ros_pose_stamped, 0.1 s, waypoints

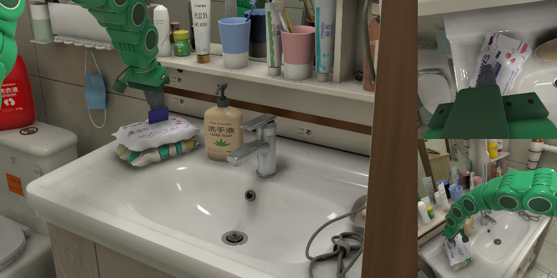R 806 197 908, 34 9 -93, 12 -99 -5, 0. Camera -222 -744 1416, 73 55 -40, 59 -81 -4
pose: {position: {x: 0.8055, y: 0.1974, z: 0.9075}, orientation: {x: -0.982, y: -0.055, z: -0.178, w: 0.036}}
gripper: {position: 0.0000}

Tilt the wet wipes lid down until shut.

pose: {position: {x: 0.7940, y: 0.1713, z: 0.8928}, orientation: {x: -0.982, y: -0.052, z: -0.179, w: 0.033}}
gripper: {position: 0.0002}
